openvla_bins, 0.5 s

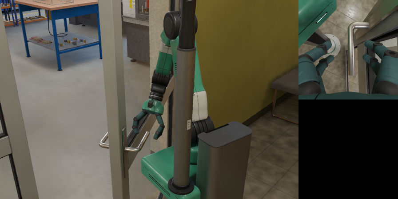R -12 146 1383, -25 96 -7, -95 -24 20, 71, tips 18 -44 147, 18 43 146, -18 43 146, -18 -44 147. Camera 1775, -1 -91 -42

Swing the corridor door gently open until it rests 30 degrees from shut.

158 90 101 128 128 128 144 128 128 128 128 128 128 128 128 128 128 128 128
